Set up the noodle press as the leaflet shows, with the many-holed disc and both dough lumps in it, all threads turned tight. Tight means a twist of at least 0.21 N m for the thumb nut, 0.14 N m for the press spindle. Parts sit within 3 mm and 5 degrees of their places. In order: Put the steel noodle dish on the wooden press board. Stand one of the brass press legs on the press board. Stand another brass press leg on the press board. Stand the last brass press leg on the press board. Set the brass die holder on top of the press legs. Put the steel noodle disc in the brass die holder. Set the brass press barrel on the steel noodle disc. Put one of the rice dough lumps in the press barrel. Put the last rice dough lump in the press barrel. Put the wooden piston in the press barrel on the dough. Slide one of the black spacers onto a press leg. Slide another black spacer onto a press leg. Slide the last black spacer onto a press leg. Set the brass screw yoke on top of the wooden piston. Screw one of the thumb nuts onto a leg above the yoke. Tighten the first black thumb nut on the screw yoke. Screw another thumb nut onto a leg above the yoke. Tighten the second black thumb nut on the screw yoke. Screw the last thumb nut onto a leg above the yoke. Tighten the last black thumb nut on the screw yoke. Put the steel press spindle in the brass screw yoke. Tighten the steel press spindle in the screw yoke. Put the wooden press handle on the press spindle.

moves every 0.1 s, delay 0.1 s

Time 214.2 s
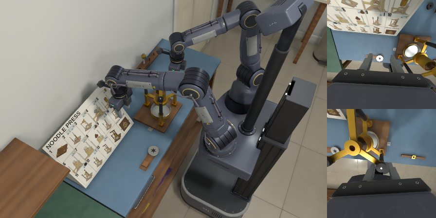C554 R512761488500600500521500598039e586676500 L452756434501600500549500587052e524680410

R501499500500439500500
R501499500500438500500e498502509
R501499500500439500500
R502500500500439500500
R502500500500439500500
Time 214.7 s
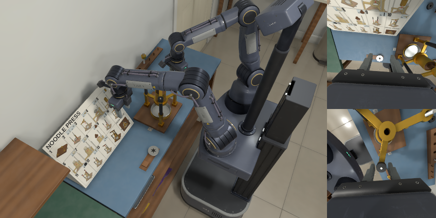C554 R512761488500600500423500564039e585677506 L452756434501600500549500587052e524681410

R502500500500439500500
R501499500500439500500
R501499500500438500500
R501499500500439500500
R501500500500438500500
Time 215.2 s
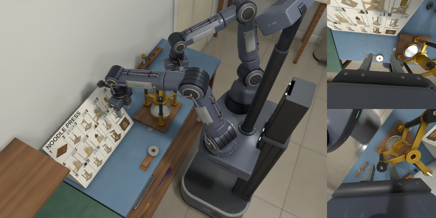C554 R512761489500600500407500462039e583679512 L452756434501600500549500587052e524680410

R501500500500438500500e497503508
R501500500499439500500
R501499500500439500500
R501499500500442500461
R501499500500464500500
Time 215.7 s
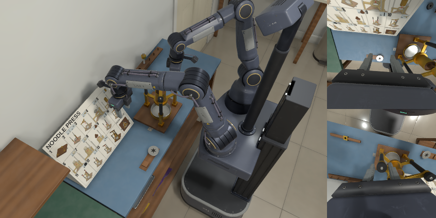C554 R512761489501600500491500400039e582681517 L452756434501600500549500587052e524680410

R501499500499485500500
hold
hold
hold
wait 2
R502500500500525500500
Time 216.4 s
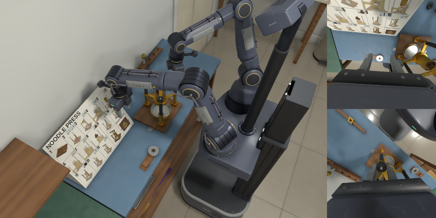C554 R512761489500600500524500403028e581682519 L452756434501600500549500587052e524680410

R502500500500549500500
R502500500500560500500
R501500500500561500500
R501500500500561500500
R501500500500560500500e503496487
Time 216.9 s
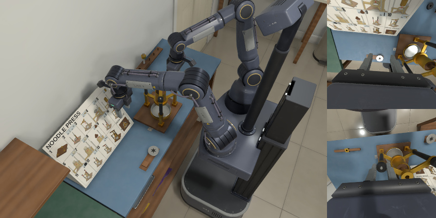C554 R512761489500600500441500419028e582680516 L452756434501600500549500587052e524680410

R501500500500561500500
R501500500500562500500
R501500500500562500500
R501500500500562500500
R501500500500561500500
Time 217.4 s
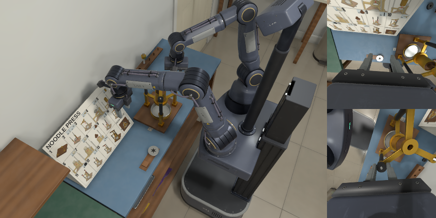C554 R512761489500600500401500514028e584678510 L452756434501600500549500587052e524681410

R501500500500561500500
R502500500500562500500
R502500500500561500500e502497485
R501500500500562500500
R501500500500562500500
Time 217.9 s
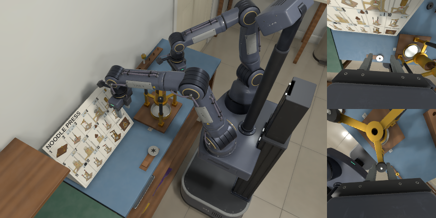C554 R512761488500600500466500594028e585677504 L452756434501600500549500587052e524681410

R501500500500561500500
R501500500500560500500
R501500500500562500500
R501500500500562500500
R502500500500561500500
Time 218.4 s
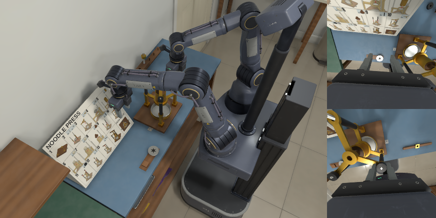C554 R512761489500600500568500574028e586676497 L452756434501600500549500587052e524680410

R502500500500561500500e500500480
R501500500500561500500
R501500500500561500500
R501500500500561500500
R502500500500560500500
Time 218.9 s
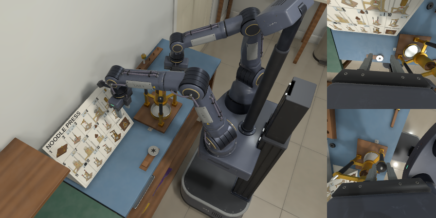C554 R512761489500600500597500474028e586676488 L452756434501600500549500587052e524680410

R502500500500561500500
R501500500500562500500
R501500501500562500500e496507471
R501500501500557500500e494511462
R501499500500539500500
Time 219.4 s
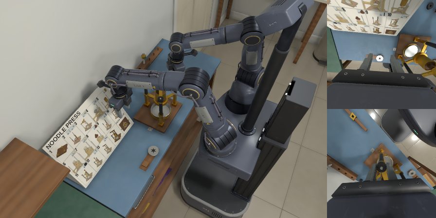C554 R512761488500600500524500403028e586678476 L452756434501600500549500587052e524680410

hold
hold
hold
R502499501500502500512
hold
hold
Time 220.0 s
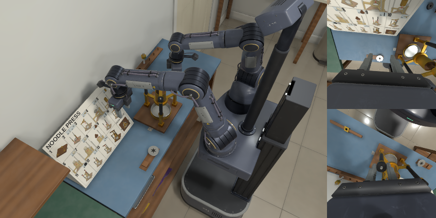C554 R512761488500600500502500400029e585680469 L452756434501600500549500587052e524680410

hold
R501500500
hold
hold
hold
R501494500e500502494 L500500506500502501500
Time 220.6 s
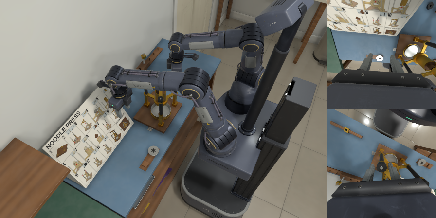C554 R512761489500600500500500400041e585680469 L452756434501600500549500587052e524680410

R501488501500499500500e500503492 L498501514501504502500
R499478505500495500500e499502495 L496502527502508503500
R496472511500489499500 L494504538503511504500
R491475521501480497500 L492505548504514505500
R486484531501470496516 L490506554504515506500
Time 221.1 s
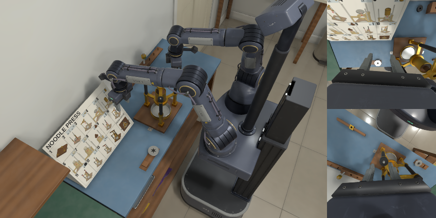C554 R511752491501600500511500401041e585680468 L449758446497600503559499581052e522682414

R481498541502462495500 L490507557505516506500
R479511546503457495500 L490507557505516506500
R478522548504454495500 L491509555506516505500
R477525548504453496500 L491514553506515505500
R477527547505454497500 L492522546506513504500
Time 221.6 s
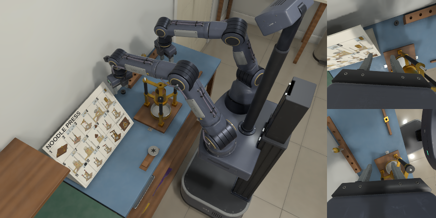C554 R500755513508599509573500432057e570683481 L444762475490598514580500561052e516687425

R476526547505454498500 L494530542505512503500
R476526546506455499500 L495537536504510503500e484521523
R475526547506455500500 L495543533504509503500e484523522
R474526547506454501500 L495545531504509502500e482526520
R474525545506455501500 L496545529504509502500
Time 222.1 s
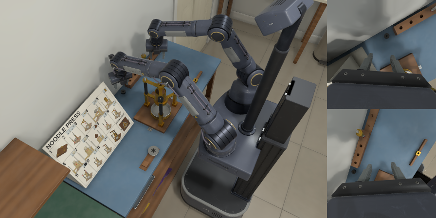C554 R487769538498598521600500506057e559689495 L440781495488596524590500544052e508697436

R474526544506455502500 L496547527504508502500
R473526544506455504500 L496547527504508502500
R475524541505458505500 L497543525504507501500
R478521536504462504500 L498538522503506501500
R484514525503472503500 L498527515502504501500
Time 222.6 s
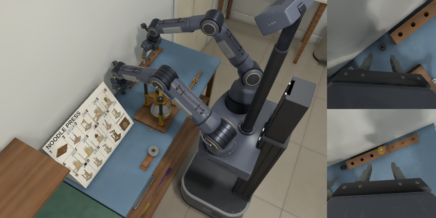C554 R474783560477595521567500574057e553696514 L438804510490595531595499531052e498712445

R490508514501483503500 L499515509502503501500
R496503506501492502500 L500506504
R500501502500497501500
hold
R501499499500500500500
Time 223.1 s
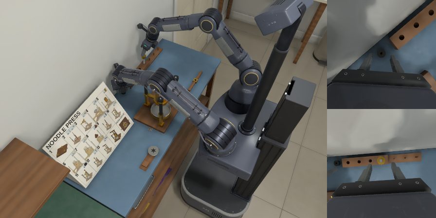C554 R470786566470594517549500587057e553701524 L437811513491594533596500527052e495719447

hold
hold
L500499499
R500499499 L500499498
hold
hold
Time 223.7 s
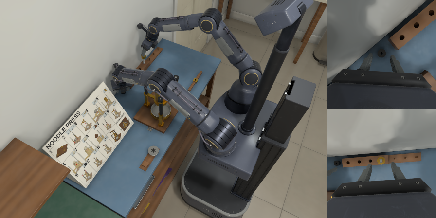C554 R470786566470594517549500587057e553701524 L437811513491594533596500527052e495719447

R501499499
hold
L501501501
R501499499 L500505502
L500511505
L499516506
L499516506
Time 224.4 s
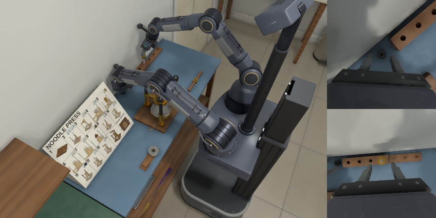C554 R470786566470594517549500587057e553701524 L437814515491594533596500527052e495721448

L499511503
L500504501
L501501500
hold
L501500499499500500460
L500499499500500500460
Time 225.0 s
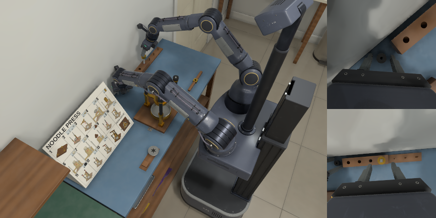C554 R470786566470594517549500587057e553701524 L436818516491594533596500527052e494726450

L500499499500500500460
L501499499500500500460
L501499500500500500471
hold
hold
